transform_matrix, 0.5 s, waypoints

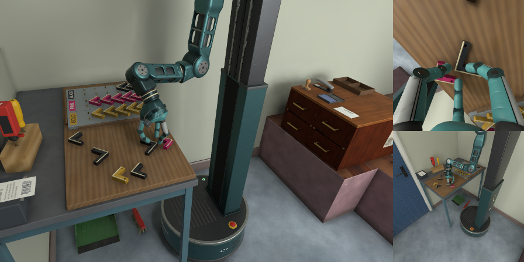R 344 158 917, -1 0 -100, 50 -86 0, 33, tips 0 -24 153, 22 13 152, -21 12 153. Base. Camera 559 945 1487, -37 -75 -55, -91 40 6
matrix: 0.864 0.504 -0.005 0.344 0.504 -0.864 0.001 0.158 -0.004 -0.003 -1.000 0.917; gripper: 0.033; thumb: 0.000 -0.024 0.153; index: 0.022 0.013 0.152; middle: -0.021 0.012 0.153
base: 0.000 0.000 0.000

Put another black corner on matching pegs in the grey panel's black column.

matrix: 0.868 0.496 -0.005 0.347 0.496 -0.868 0.001 0.158 -0.004 -0.003 -1.000 0.900; gripper: 0.022; thumb: 0.000 -0.018 0.153; index: 0.018 0.011 0.152; middle: -0.016 0.009 0.153
